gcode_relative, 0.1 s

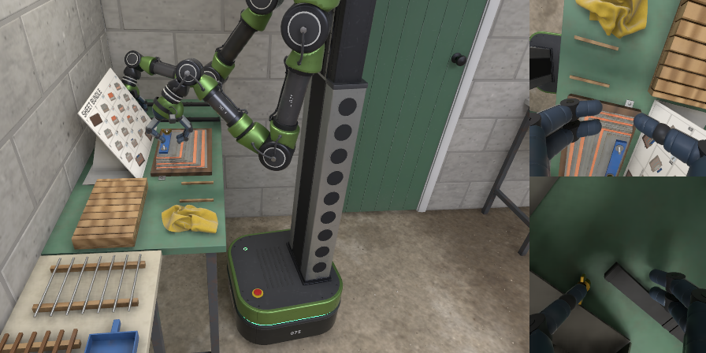R 593 -462 829, -7 -6 -100, -73 -68 9, 74, tips 0 -46 145, 12 45 146, -12 45 146. L 444 76 979, 1 0 -100, 100 3 1, 33, tips 0 25 129, 12 -24 131, -12 -24 130. Base. Camera 437 1182 1583, -22 -80 -56, -97 23 5

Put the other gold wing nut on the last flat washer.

T1 G91 G1 X0.0 Y0.0 Z0.0 A0.0 B0.0 C0.0 S74.3
